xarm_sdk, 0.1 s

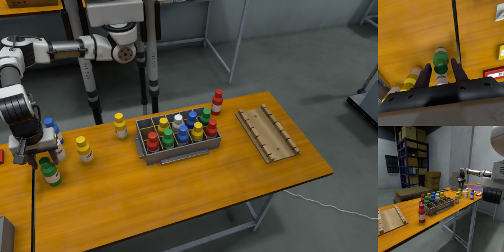R 663 -321 106, 0 0 -100, -1 -100 0, 48. Base. Camera 1255 -124 824, -62 28 -73, 34 94 6
arm.set_servo_cartesian([663.3, -320.8, 106.4, 179.9, 0.0, -0.6])
arm.set_gripper_position(371)
base.move(0.0, 0.0, 0.0)

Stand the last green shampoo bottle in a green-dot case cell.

arm.set_servo_cartesian([663.4, -320.8, 106.6, 179.9, 0.1, -0.6])
arm.set_gripper_position(170)
